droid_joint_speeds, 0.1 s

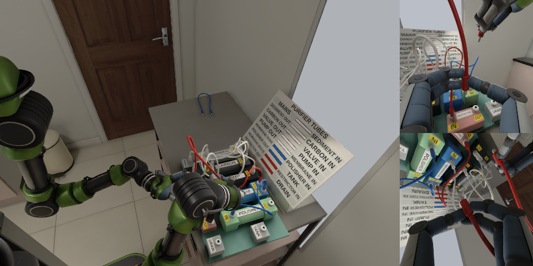R joints -14 19 137 -9 -108 -104, 546 -49 1161, 41 63 -66, -68 69 24, 0, tips 0 -8 127, 12 13 130, -12 -3 126. L joints -11 -22 132 73 -59 23, 479 15 1081, 90 -44 -1, -44 -90 -7, 4, tips 0 10 125, 12 -11 130, -12 -12 131. Torso joints 627. Base. Camera 309 -374 1757, 30 65 -70, 91 -42 1

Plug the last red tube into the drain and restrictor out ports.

[0.38, -0.23, -0.26, 0.49, 0.05, -0.46, 1.00, 0.000, 0.015, -0.035, 0.000, 0.010, 0.030, 0.000, 0.000, 0.000, -0.17, -0.02, -0.38, 0.28, 0.23, -0.52, 1.00, 0.000, 0.000, 0.000, 0.000, 0.000, 0.000, 0.000, 0.000, 0.000, 0.000, 0.000, 0.000, 0.00]
